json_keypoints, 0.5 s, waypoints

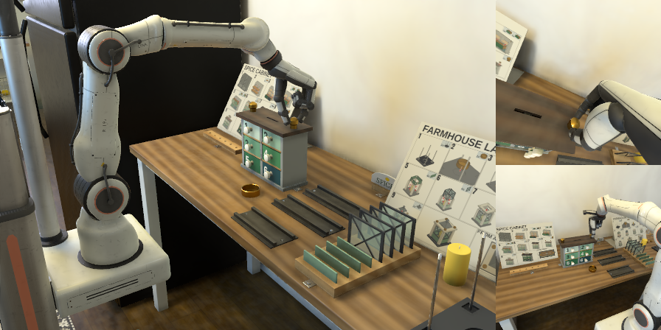R 663 -8 234, 1 0 -100, 97 -25 0, 11, tips 20 43 176, 23 88 177, 9 63 99, -14 59 88, -31 57 80. Base. Camera -218 -1162 694, 48 78 -39, 85 -53 -2
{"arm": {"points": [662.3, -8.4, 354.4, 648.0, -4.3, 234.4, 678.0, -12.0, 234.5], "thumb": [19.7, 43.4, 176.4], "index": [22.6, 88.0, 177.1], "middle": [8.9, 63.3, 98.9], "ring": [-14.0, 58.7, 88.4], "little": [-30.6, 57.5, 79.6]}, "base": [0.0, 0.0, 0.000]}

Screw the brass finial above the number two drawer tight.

{"arm": {"points": [662.2, -7.6, 355.0, 645.8, -3.0, 235.0, 679.8, -11.7, 235.1], "thumb": [9.3, 41.9, 176.5], "index": [33.4, 89.8, 177.1], "middle": [8.9, 63.2, 99.0], "ring": [-14.1, 58.6, 88.5], "little": [-30.4, 57.6, 79.2]}, "base": [-0.1, -0.1, 0.000]}
